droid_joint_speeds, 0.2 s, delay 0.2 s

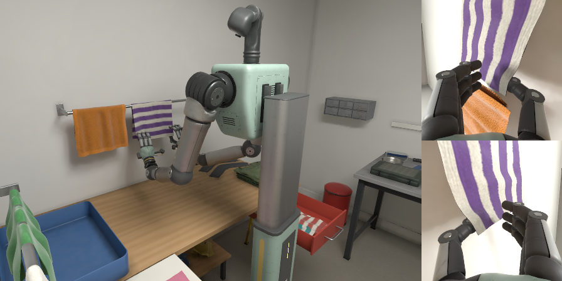R joints 10 -3 -24 65 25 51 9, 663 -79 1142, 79 8 61, -61 -6 79, 38, tips 0 -29 145, 23 27 147, 0 27 146, -23 27 146. L joints 14 7 -26 62 19 53 21, 682 120 1136, 75 -25 61, 59 -19 -79, 37, tips 0 28 145, 23 -27 147, 0 -27 147, -23 -27 147. Torso joints 936. Base. Camera -529 866 1550, 65 -70 -30, -74 -68 1

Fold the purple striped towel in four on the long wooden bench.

[0.02, -0.01, 0.02, -0.06, 0.00, 0.03, 0.01, 0.80, 0.000, 0.025, -0.001, 0.000, -0.022, -0.003, 0.000, -0.020, -0.002, 0.000, -0.023, -0.002, 0.04, -0.02, 0.01, -0.08, -0.01, 0.04, 0.00, 0.82, 0.000, -0.027, -0.003, 0.000, 0.022, 0.000, 0.000, 0.016, -0.001, 0.000, 0.016, -0.002, 0.000, 0.000, 0.000, 0.00]
